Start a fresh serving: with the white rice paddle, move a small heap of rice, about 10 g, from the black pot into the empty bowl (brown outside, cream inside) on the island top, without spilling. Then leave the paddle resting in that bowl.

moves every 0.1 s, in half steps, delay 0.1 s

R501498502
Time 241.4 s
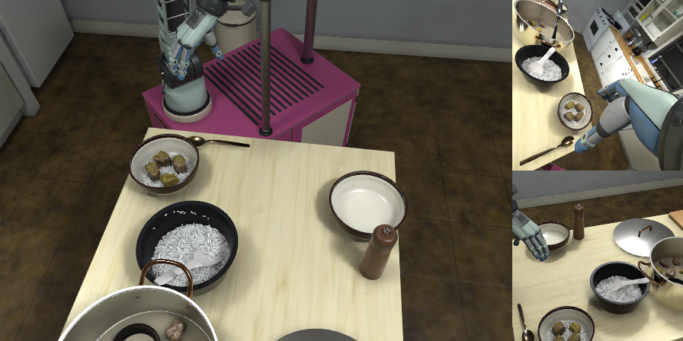C552 R466649435499600501420500441080t513490603i518589604m503590605r489590602l476588586e440635541

Rm500499500
Ri498500500m500484499r500491501l500498501
Ri496500500m500463488r500464495l502480506
Ri496500500m501452468r502446473l505455497
Ri497500500m502463463r502455456l506448474
Rm502483472l504466460
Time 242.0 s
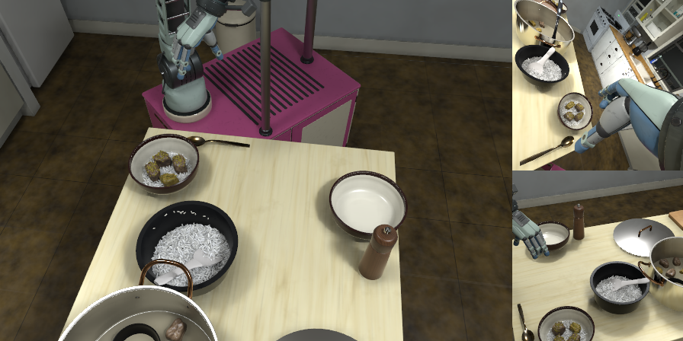C552 R466649435499600501419500441069t513490603i514589604m504554594r489555597l478567591e440635541

Rr501496480l502488467
Rm500499494l500499487
Rt500501500m500500496r500501495l500501495
R501504493499494503500t500508501i500492501
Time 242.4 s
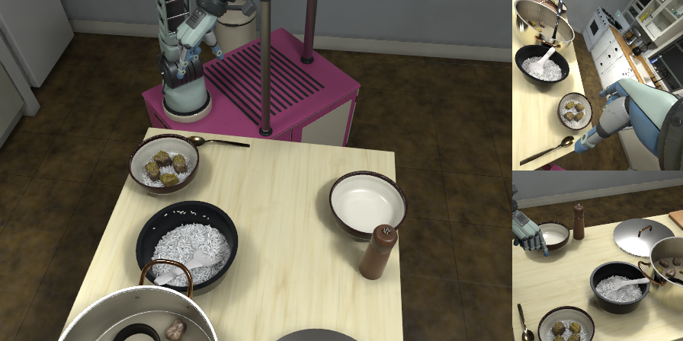C552 R466649435499600501419500441060t513489603i513589604m505537566r492533559l482532552e440635541

R501514478498486505500t500511498i500489497
R501524462498476505500t500514492i500487493
R501530452497470508500t500513487i500488487
R501532447496468511500t500510489i500490490
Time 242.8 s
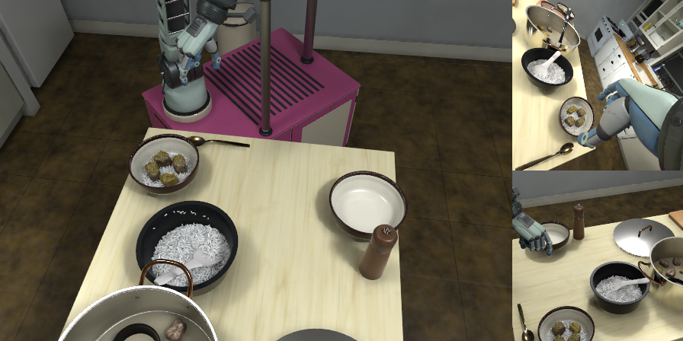C552 R466653431497600500426497433043t513501602i513577602m505537563r492534555l482533550e440635541

R502534445496466511500t500511493i500490494
R499534444496466511500t500502500i500499500m500500499
R500534445496466511500t501512497i502488496m500500497r500500498l500500499
R500534445496466511500t500503499i501496499m500500499r501500500l501500500
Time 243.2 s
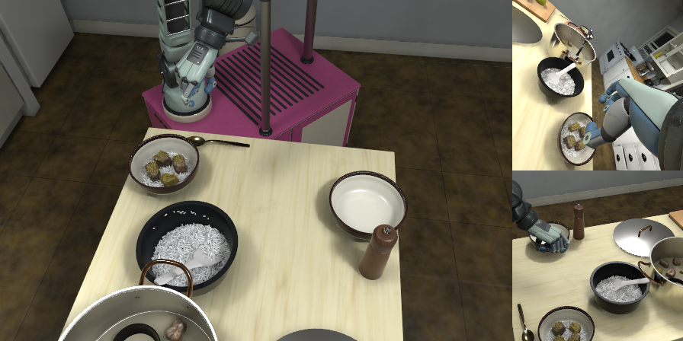C552 R466660418489599496446491416025t513513591i513565592m505537563r492534555l482533550e441636537

R500534445496466511500t501511496i502488495m500500499r500500499l501500499
R500534445496466511500t500498500i499503501m500500502r500500501l500500501
R500534445495464509500
R501534447497466508500
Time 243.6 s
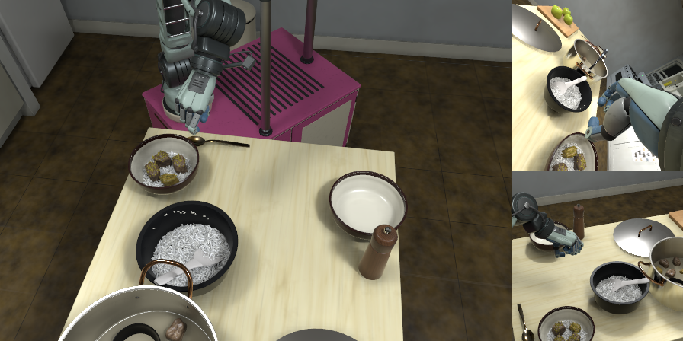C552 R465668405483598490471485406012t514521589i515556589m505537561r492534555l482533549e441637533

R501534447498466510500
R500534445496466511500
R500534445496466511500
R501532447496466511500
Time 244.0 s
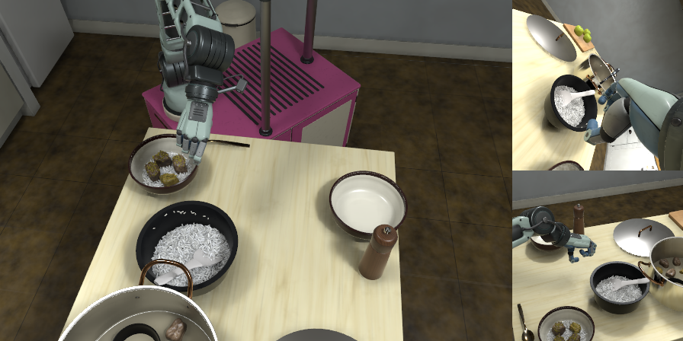C552 R465676392479596483498482402020t514517590i514562591m505537563r492534555l482533550e440639526

R498532446495466509500
R501532447497466508500
R500536445498466510500
R498534446496466511500
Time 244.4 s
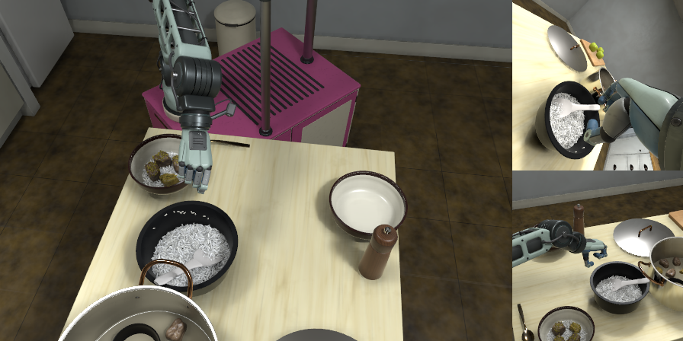C552 R465683381477594476522481404020t514516590i514562591m505537563r492534555l482533550e438643517

R498532446496466511500
R497536449496466511500
R495542450496464511500
R493550455497466508500
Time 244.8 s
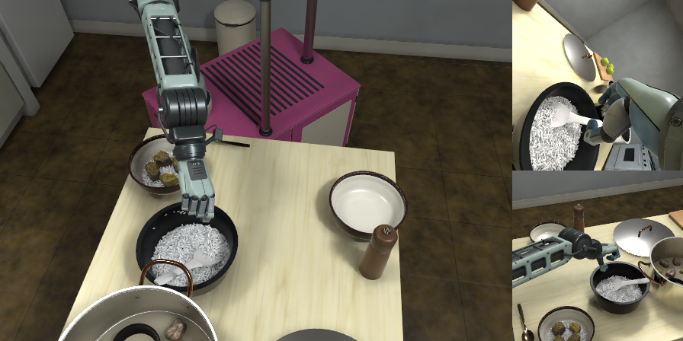C552 R465693367477592467550482415020t514516590i514562591m505537563r492534555l482533550e432648505

R489560461497466508500
R488558468498470510500
R487552475497474508500
R494532487497482503500
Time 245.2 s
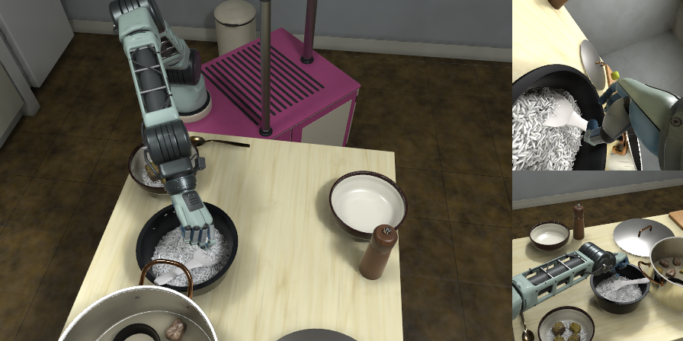C552 R462705358480590460571486431020t514516590i514562591m505537563r492534555l482533550e422656493

R497512497
R501498502
hold
hold
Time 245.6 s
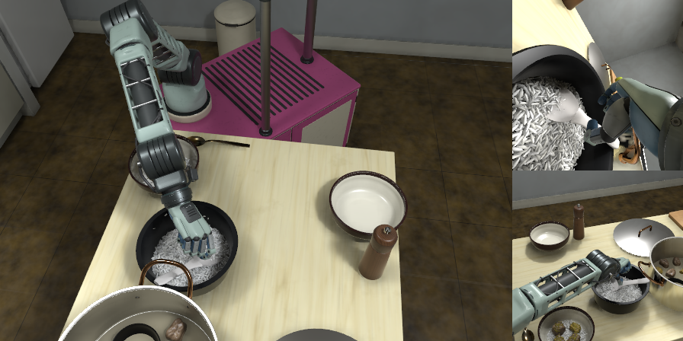C552 R461710355482589458576486437020t514516590i514562591m505537563r492534555l482533550e418659489

hold
hold
R502494504
R502494505
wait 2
R500498500
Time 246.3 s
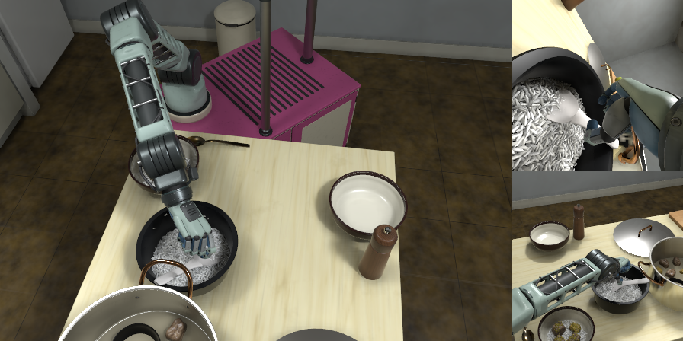C552 R462709356482589458576486437020t514516590i514562591m505537563r492534555l482533550e418659490

R497508497
R493520494
R492530491
R491532489
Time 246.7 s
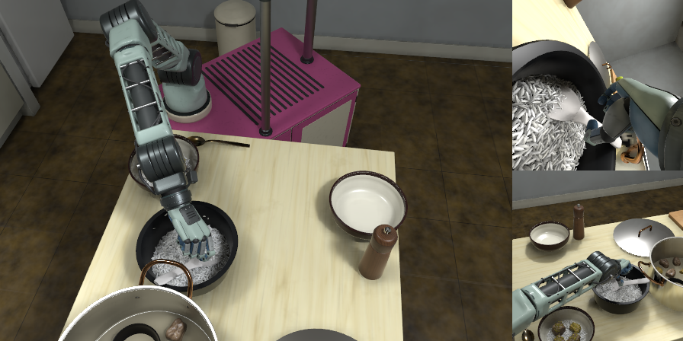C552 R461712355482589458576486437020t514516590i514562591m505537563r492534555l482533550e417660489

R493528488
R493524490
R497520493
R498514495
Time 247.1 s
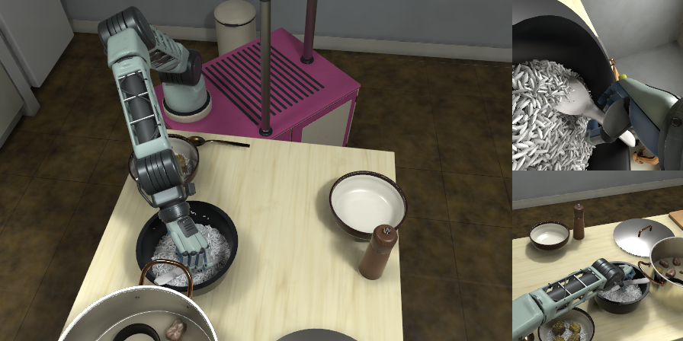C552 R459719352482589458576486437020t514516590i514562591m505537563r492534555l482533550e416663485

hold
R498500501
hold
hold
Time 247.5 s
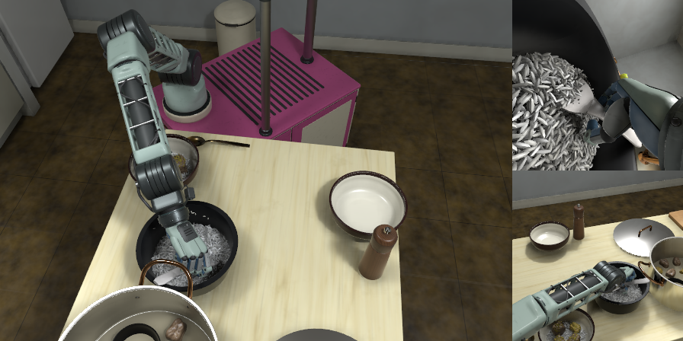C552 R458721351482589458576486437020t514516590i514562591m505537562r492534555l482533550e416664484

hold
Rt500502500i500499500
Rt501505500i501495500
hold
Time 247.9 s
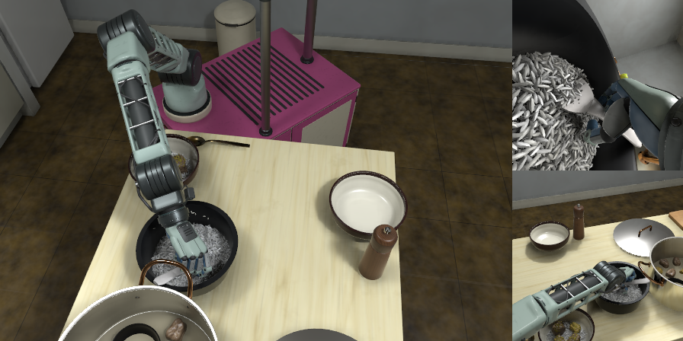C552 R458721351482589458576486437020t514517590i514562591m505537562r492534555l482533550e416664484

Ri500495500
Rt500502500i500495500
Ri500495500
Rt499497500i500495500
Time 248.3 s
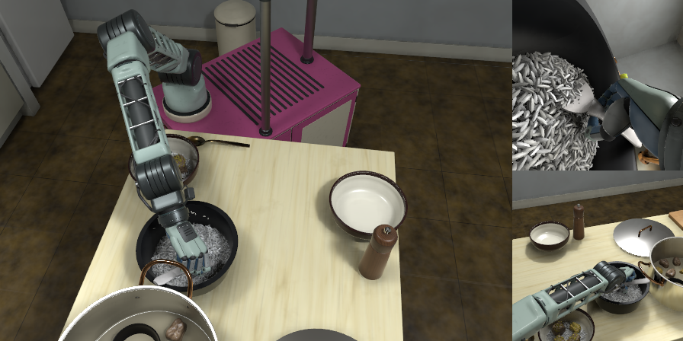C552 R458721351482589458576486437012t514521591i514556591m505537562r492534555l482533550e416664484

Ri501495500
Ri501495500
Rt500501500i500499500
Rt501505499i500498498m499500500r500500499l501500499
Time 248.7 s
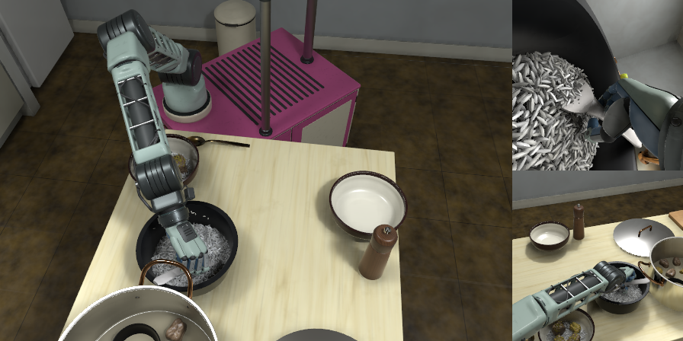C552 R458721351481589458576486437012t514519591i515551592m505537562r492534555l482533550e416664484

Rt501508498i501495497m500500498r500500497l501500498
Rt501508498i501494497m500500497
Rl500500498
Rt501506498i501495498m500500497r500500498l500500498
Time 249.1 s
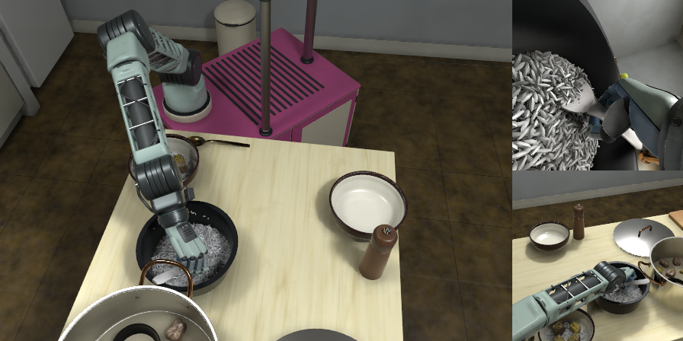C552 R458721351481589458576486437005t514524590i516548590m505537559r492534553l482533548e415664484

Rt501505499i501495499r500500498
Rm500500498r500500498l501500498
Rt500504499i500496499m500500498r500500498
Rt500504499i500496499m500500498r500500498l500500498
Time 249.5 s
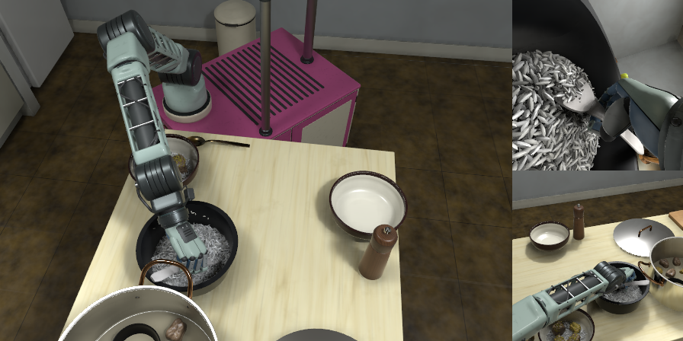C552 R458721351481589458576486437000t515529589i516544589m505537556r492534551l482533547e415664484

Rt500504499m500500498r500500498
Rt500504499i500496499m500501498r500501498l500500498
Rt501505499i501496499l500501498
Ri501495498l500501499
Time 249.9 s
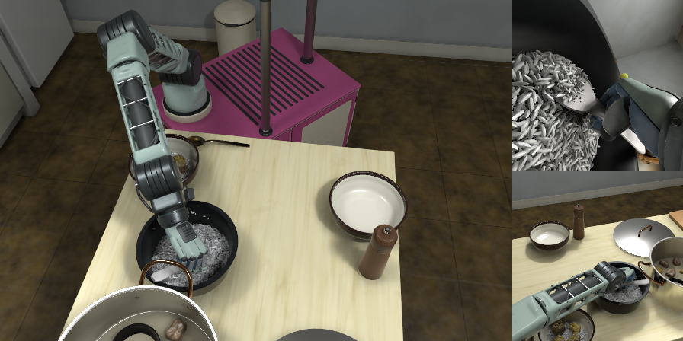C552 R458721351482589458576486437000t515532589i516541589m505537553r492534549l482533544e415664484

Rt501506498r499501499
Rl500501499
hold
Rr500501499
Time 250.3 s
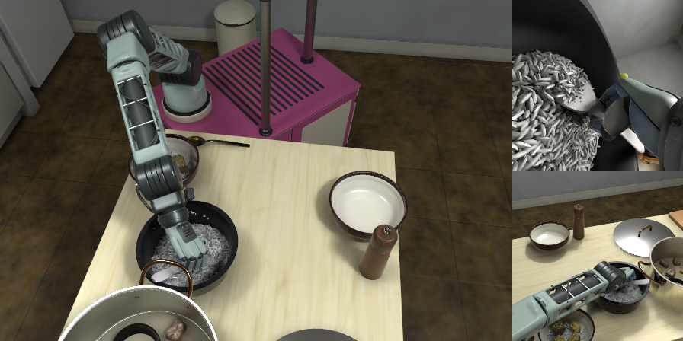C552 R458721351482589458576486437000t515532590i517540590m505538553r491535548l482535543e415664484

Rt501506497
hold
hold
hold
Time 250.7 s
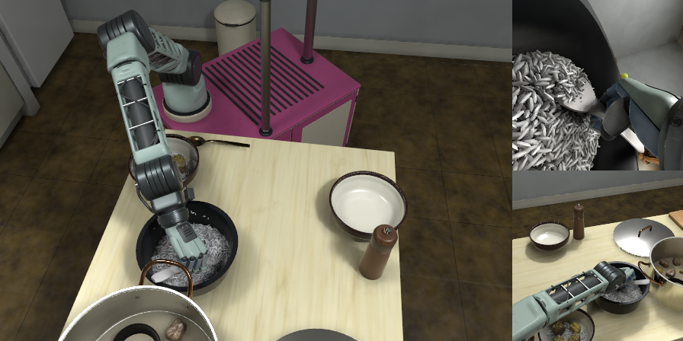C552 R458721351482589458576486437000t515532590i516540590m505538553r491536547l482535542e415664484

Rt500503499i500499499m500500499r500501499
Rt500502500i500499500m500500501r500500501l500500501
Rt500501500i500499500m500499503r500499502l501499502
Ri500499499r500499503l501499503
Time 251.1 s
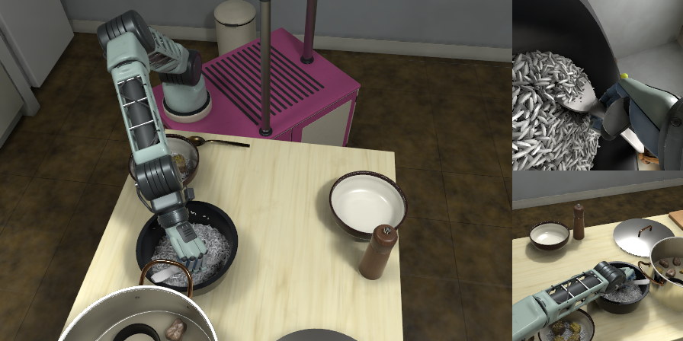C552 R458721351482589458576486437000t515532590i516541590m505538552r492536546l482535542e415664484

Rm500500503r500499503
Rm500500502
Rl500500501
Rm500500501
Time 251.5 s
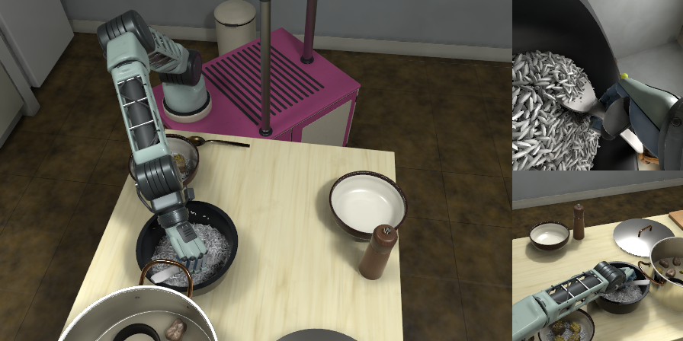C552 R458721351482589458576486437000t514532590i516542591m505537556r492535550l482534545e415664484

Rt501504498i501496498m500500501
Rt501507497i501494497m500500499r500500499l500500499
Rm500501498r500501498
Rm500500498l500501498
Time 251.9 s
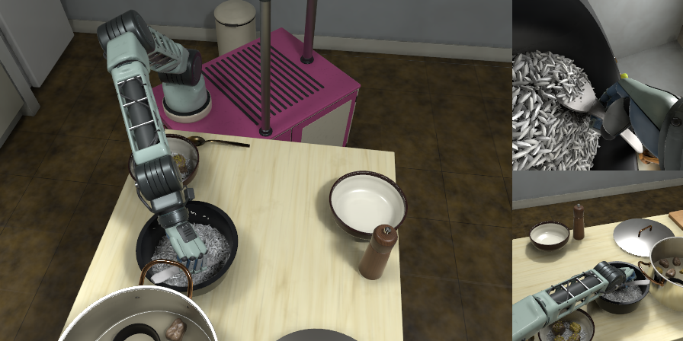C552 R458721351482589458576486437000t515532590i517541591m505537556r492535550l482534546e415664484

Rm500500498r500501498
Rm500500498r500501498
Rl500500499
Rm500501499
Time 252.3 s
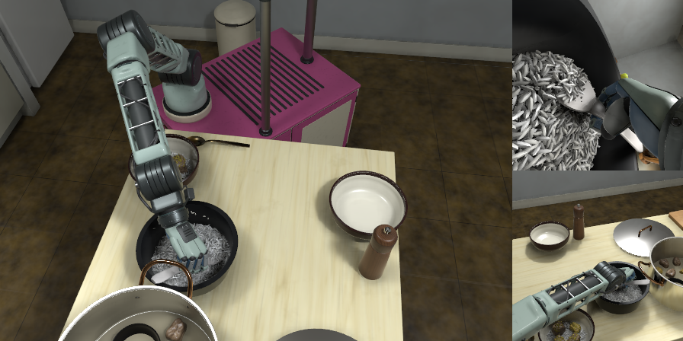C552 R458721351482589458576486437000t514533590i518541591m505537554r492536548l482535544e415664484

hold
hold
hold
hold
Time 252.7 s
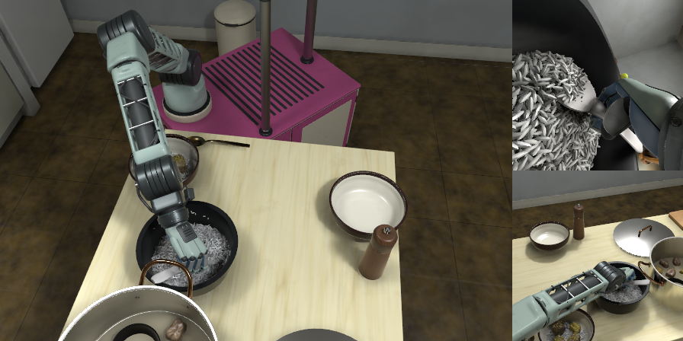C552 R458721351482589458576486437000t514533590i518541591m505538553r492536547l481535543e415664484

Rt500502499i499499499m500500499r500500499l500501499
Rt500501499i499500499m500500501r500499501l501500501
Rm500499503r500499502l501499502
Ri500499499r500499503
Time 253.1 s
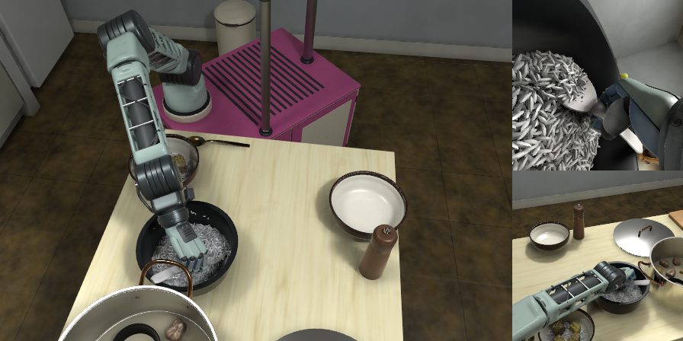C552 R458721351482589458576486437000t514533590i517542591m505538552r492536547l481535543e415664484

Rt501501499m500499503l500499502
Rr500500502
Rm500500502
hold
